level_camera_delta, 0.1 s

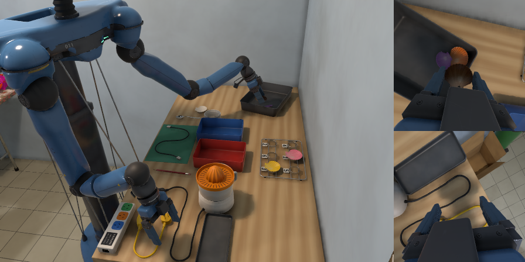R -155 821 674, 29 94 -17, -52 0 -86, 94. L 298 799 1512, 47 88 -8, -19 1 -98, 66. Base. Camera 1700, -4 55 84, 100 7 0

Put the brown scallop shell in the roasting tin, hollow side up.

R500499502500500500500 L500502503499500500496 B488531499
